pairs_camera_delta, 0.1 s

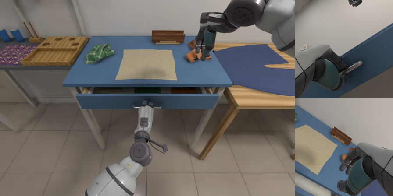R 225 -185 589, 1 62 79, 0 -79 62, 28, tips 22 34 153, 34 82 154, 9 82 154. L 0 53 756, 1 -27 96, 0 96 27, 0, tips 23 -56 150, 34 -67 153, 9 -60 152. Base. Head 0 46. Camera 605, 0 -69 -72

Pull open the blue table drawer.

R: position x=+0 y=+0 z=-1 rotation rx=+0.1 ry=+0.0 rz=+0.0 grip=+1 thumb thumb_x=+0 thumb_y=+0 thumb_z=+0 index index_x=+0 index_y=+0 index_z=+0 middle middle_x=+0 middle_y=+0 middle_z=+0 | L: position x=+1 y=+36 z=-40 rotation rx=+0.3 ry=-0.1 rz=-0.1 thumb thumb_x=+2 thumb_y=-24 thumb_z=-12 index index_x=-3 index_y=+12 index_z=-5 middle middle_x=-1 middle_y=+11 middle_z=-6 | base forward=+0 left=+0 turn_left=+0.0 | head pan=-0.1 tilt=+0.1
